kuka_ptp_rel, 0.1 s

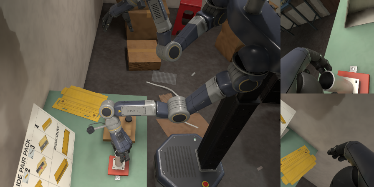R joints -34 75 27 91 -41 -116 -17, 541 -116 519, 0 0 -100, 100 0 0, 96, tips 15 -12 123, 21 106 124, 4 106 125, -13 107 122, -28 104 102. L joints -4 46 2 38 -32 -106 123, 537 288 121, 0 0 -100, 55 -83 0, 42, tips 15 -18 125, 23 -75 126, 6 -75 125, -10 -40 66, -21 -39 60. Torso joints 739. Base. Camera 546 842 1173, -9 -66 -75, -100 6 7

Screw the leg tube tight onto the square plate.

L: GRIP(41.0)
L: SET_thumb({thumb_x -0.1, thumb_y -2.6, thumb_z 0.0})
L: SET_index({index_x 0.0, index_y 2.5, index_z 0.0})
L: SET_middle({middle_x 0.0, middle_y 1.4, middle_z 0.0})
